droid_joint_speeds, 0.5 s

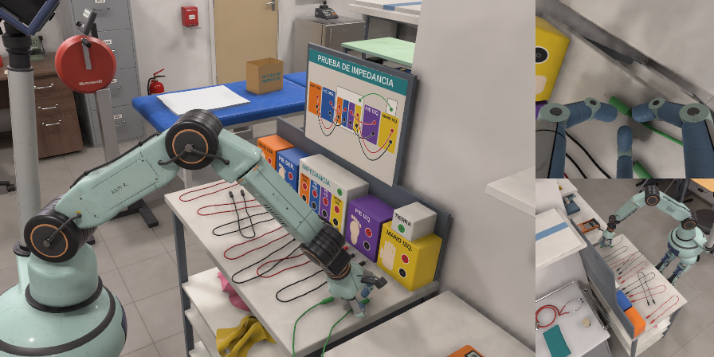R joints 34 42 88 -126 -26 -81, 573 -319 878, 51 0 -86, -86 -3 -51, 20, tips 0 -18 133, 16 9 133, -16 9 133. Torso joints 258. Camera -59 -963 1677, 44 77 -47, 87 -49 1

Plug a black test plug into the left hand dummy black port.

[0.07, -0.17, 0.23, 0.13, -0.01, -0.19, 0.86, 0.000, 0.000, 0.000, 0.000, 0.000, 0.000, 0.000, 0.000, 0.000, 0.000]
